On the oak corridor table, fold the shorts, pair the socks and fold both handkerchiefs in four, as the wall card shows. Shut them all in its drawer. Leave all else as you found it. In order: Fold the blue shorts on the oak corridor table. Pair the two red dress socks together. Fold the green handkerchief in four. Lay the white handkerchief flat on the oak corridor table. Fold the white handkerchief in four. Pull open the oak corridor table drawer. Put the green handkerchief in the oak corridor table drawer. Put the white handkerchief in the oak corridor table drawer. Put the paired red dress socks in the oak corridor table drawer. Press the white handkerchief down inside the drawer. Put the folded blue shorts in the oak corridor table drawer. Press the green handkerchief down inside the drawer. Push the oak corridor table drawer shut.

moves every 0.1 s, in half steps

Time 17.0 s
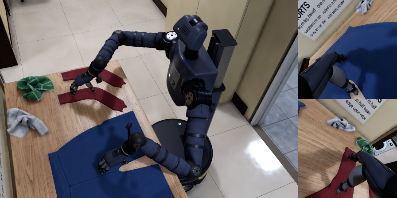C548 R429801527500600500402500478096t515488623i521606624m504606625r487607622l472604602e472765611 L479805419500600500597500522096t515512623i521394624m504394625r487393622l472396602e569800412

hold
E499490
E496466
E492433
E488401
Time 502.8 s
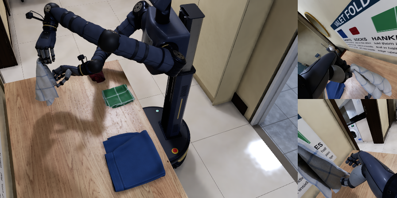C548 R397766512435541436430501571050t515514624i521579625m504580625r487579622l472582609e451780598 L397719498497597476513524596000t515465625i522451625m502453626r488454622l472452609e472684494

R479512483
R485508488
R492504493
R499502497
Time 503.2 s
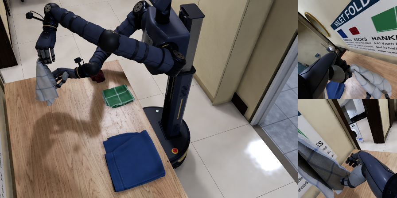C548 R394768510435541436430500571050t515514624i521579625m504580625r487579622l472582609e451779596 L397719498497597476513524596000t515465625i522451625m502453626r488454622l472452609e472684494

hold
hold
Rt500505500i500496500m500496500r500496500l500495500
Rt500506500m500495500r500495500l500494500
Ri500496500m500495500r500495500
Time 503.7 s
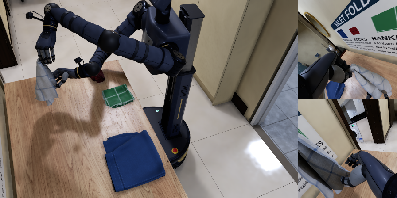C548 R394768510435541436430500571042t515519625i521575625m504576625r487576622l472577609e451779596 L397719498497597476513524596000t515465625i522451625m502453626r488454622l472452609e472684494

Rt500505500i500496500m500495500r500494500l500494500
Rt500504500i500496500m500495500r500494500l500494500
Rt500504500i500496500m500495500r500494500l500494500
Rt500504500i500496500m500495500r500494500l500495500
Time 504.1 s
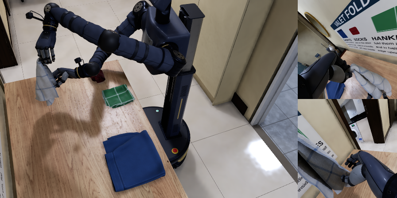C548 R394768510435541436430500571032t515523625i521571625m504570625r487568622l472570609e451779596 L397719498497597476513524596000t515465625i522451625m502453626r488454622l472452609e472684494

Rt500505500i500496500m500495500r500494500l500495500
Rt500505500m500495500r500494500l501495500
Rt500505500i500497501m500495500r500494500l501495500
Rt500505500i500497501m500495500r500494500l500495500
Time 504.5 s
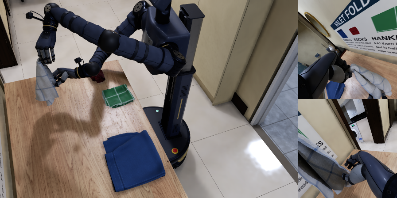C548 R394768510435541436430500571021t515529625i521567626m504563625r487561622l473564609e451779596 L397719498497597476513524596000t515465625i522451625m502453626r488454622l472452609e472684494

Rt500505500i500496500m500495500r500494500l500495500
Rt500505500i500493500m500495500r500494500l500495500
Rt500505500i500494500m500495500r500494500l500495500
Rt500505500i500494500m500495500r500495500l500495500
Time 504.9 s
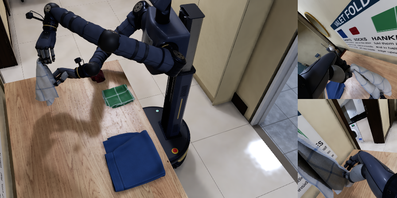C548 R394768510435541436430500571009t515535625i521560626m504557625r487553622l472558609e451779596 L397719498497597476513524596000t515465625i522451625m502453626r488454622l472452609e472684494

Rt500505500i500493500m500495500l500495500
Rt500505500i500493500m500495500r500494499l500495500
Rt500506500i500493500m500495500l500495500
Rt500506500i500493499m500495500l500495500
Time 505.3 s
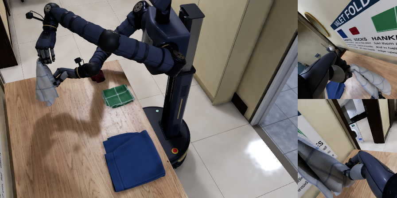C548 R394768510435541436430500571000t515539626i521554627m504553626r487547621l472551609e451779596 L397719498497597476513524596000t515465625i522451625m502453626r488454622l472452609e472684494

Rt500508499i500493498m500494499
Rt500510497i499493498m500496498
Rt502524491i499487495m501493496
Rt503535484i498481492m501491495
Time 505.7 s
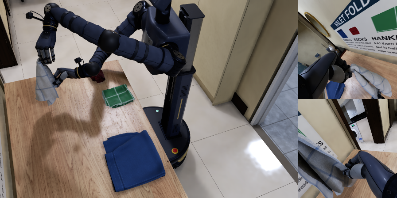C548 R394768510435541436430500571000t515540626i522551626m504549626r487547621l472549609e451779596 L397719498497597476513524596000t515465625i522451625m502453626r488454622l472452609e472684494

Rt504538481i497479490
hold
Rm501491495
Rt504536482
hold
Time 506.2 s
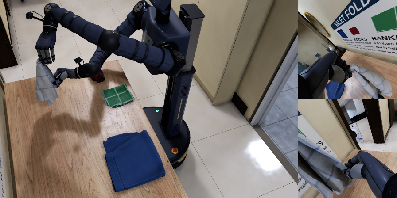C548 R394768510435541436430500571000t515541625i523551626m506549626r487547621l472549609e451779596 L397719498497597476513524596000t514465625i522451625m502453626r488454622l472452609e472684494

hold
hold
hold
hold
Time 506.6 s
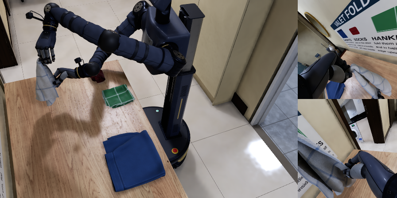C548 R394768510435541436430500571000t515541625i523551626m506550626r487547621l472549609e451779596 L397719498497597476513524596000t514465625i522451625m502453626r488454622l472452609e472684494

hold
hold
hold
hold
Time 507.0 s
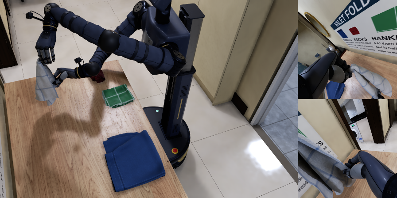C548 R394768510435541436430500571000t515541625i523551626m506550626r487547621l472549609e451779596 L397719498497597476513524596000t514465625i522451625m502453626r488454622l472452609e472684494

hold
hold
hold
hold
hold
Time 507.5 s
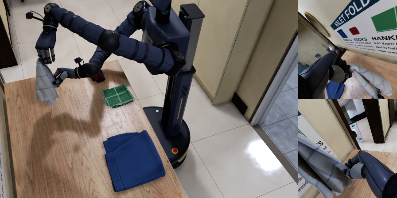C548 R394768510435541436430500571000t515541625i523551626m506550626r487547621l472549609e451779596 L397719498497597476513524596000t514465625i522451625m502453626r488454622l472452609e472684494

hold
hold
hold
hold
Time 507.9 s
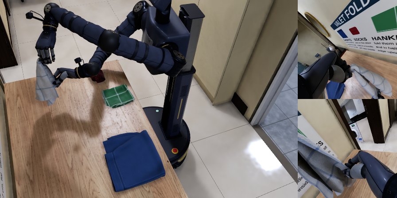C548 R394768510435541436430500571000t515541625i523551626m506550626r487547621l472549609e451779596 L397719498497597476513524596000t514465625i522451625m502453626r488454622l472452609e472684494

hold
hold
hold
hold
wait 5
